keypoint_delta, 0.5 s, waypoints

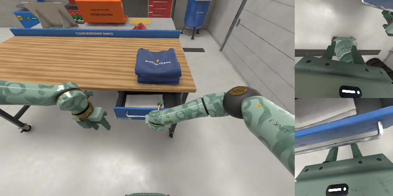R 47 612 367, 2 85 52, 100 0 -3, 39. L -201 476 246, 21 98 1, 97 -21 -12, 50. Base. Head 0 49. Camera 1337, 0 75 66, 100 0 0

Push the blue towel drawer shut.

R501505547502490513493490514 L500501501500500500500500500 B500500500 E500500
